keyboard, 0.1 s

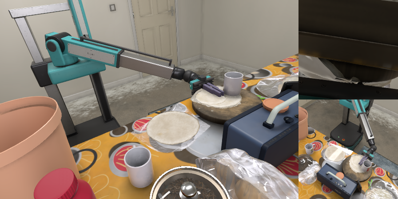R 296 448 766, 40 1 -92, 92 0 40, 7. Camera 1246, -6 50 87, 99 12 0

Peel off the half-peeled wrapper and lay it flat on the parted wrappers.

> a1 r7
